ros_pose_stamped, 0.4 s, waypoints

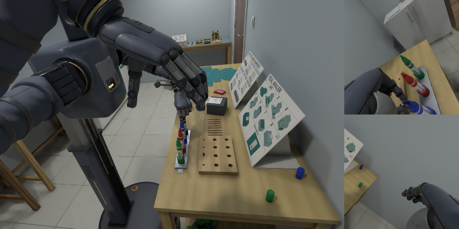R 410 -380 519, 0 0 -100, 100 0 0, 96, tips 15 -12 123, 21 106 124, 4 106 125, -13 107 122, -28 104 102. L 363 99 161, 2 -4 -100, -23 97 -5, 0, tips 15 -37 124, 16 -58 125, 7 -45 63, -10 -43 56, -22 -42 51. Base. Camera 475 -653 657, -17 84 -52, 98 12 -13
right_pose: {position: {x: 0.4099, y: -0.3800, z: 0.5189}, orientation: {x: -0.707, y: -0.707, z: 0.000, w: 0.000}}
right_gripper: {position: 0.0960}
right_thumb: {thumb_x: 0.0150, thumb_y: -0.0120, thumb_z: 0.1231}
right_index: {index_x: 0.0211, index_y: 0.1056, index_z: 0.1242}
right_middle: {middle_x: 0.0040, middle_y: 0.1063, middle_z: 0.1253}
right_ring: {ring_x: -0.0125, ring_y: 0.1067, ring_z: 0.1216}
right_little: {little_x: -0.0282, little_y: 0.1044, little_z: 0.1022}
left_pose: {position: {x: 0.3631, y: 0.0994, z: 0.1614}, orientation: {x: -0.116, y: 0.993, z: -0.023, w: 0.006}}
left_gripper: {position: 0.0000}
left_thumb: {thumb_x: 0.0151, thumb_y: -0.0368, thumb_z: 0.1243}
left_index: {index_x: 0.0162, index_y: -0.0579, index_z: 0.1252}
left_middle: {middle_x: 0.0068, middle_y: -0.0450, middle_z: 0.0630}
left_ring: {ring_x: -0.0100, ring_y: -0.0431, ring_z: 0.0557}
left_little: {little_x: -0.0218, little_y: -0.0417, little_z: 0.0505}
base: {forward: 0.0000, left: 0.0000, turn_left: 0.000}

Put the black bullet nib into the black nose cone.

right_pose: {position: {x: 0.4100, y: -0.3801, z: 0.5188}, orientation: {x: -0.707, y: -0.707, z: 0.000, w: 0.000}}
left_pose: {position: {x: 0.3636, y: 0.0996, z: 0.1614}, orientation: {x: -0.117, y: 0.993, z: -0.023, w: 0.007}}
left_gripper: {position: 0.0029}
left_thumb: {thumb_x: 0.0150, thumb_y: -0.0332, thumb_z: 0.1242}
left_index: {index_x: 0.0160, index_y: -0.0601, index_z: 0.1251}
left_middle: {middle_x: 0.0068, middle_y: -0.0430, middle_z: 0.0660}
left_ring: {ring_x: -0.0100, ring_y: -0.0411, ring_z: 0.0597}
left_little: {little_x: -0.0218, little_y: -0.0407, little_z: 0.0545}
base: {forward: -0.0001, left: 0.0000, turn_left: 0.000}
